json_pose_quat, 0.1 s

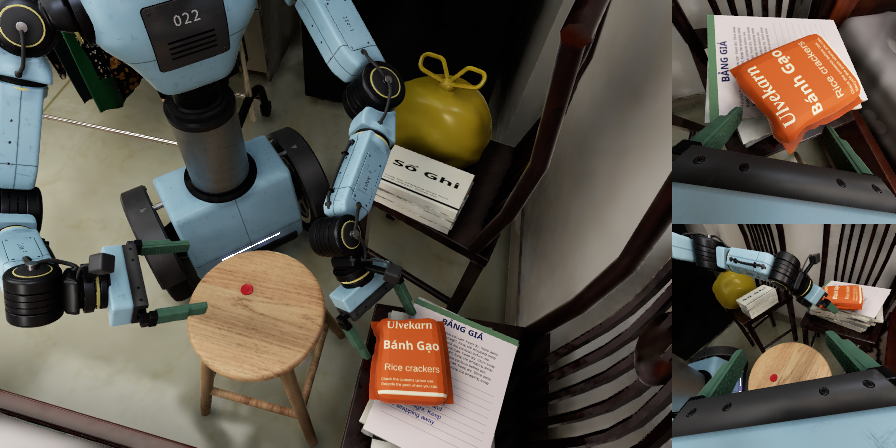R 461 -178 709, 13 90 -41, 99 -13 3, 110. L 654 87 564, 66 14 -74, 23 -97 2, 110. Camera 874 -159 1387, -47 29 -83, 51 86 1
{"right": {"position": [0.461, -0.178, 0.709], "rotation": [0.349, -0.627, -0.559, -0.416], "gripper": 0.110}, "left": {"position": [0.654, 0.087, 0.564], "rotation": [0.033, -0.927, -0.109, -0.358], "gripper": 0.110}}

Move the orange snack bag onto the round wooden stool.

{"left": {"position": [0.653, 0.089, 0.565], "rotation": [0.039, -0.898, -0.100, -0.427]}}
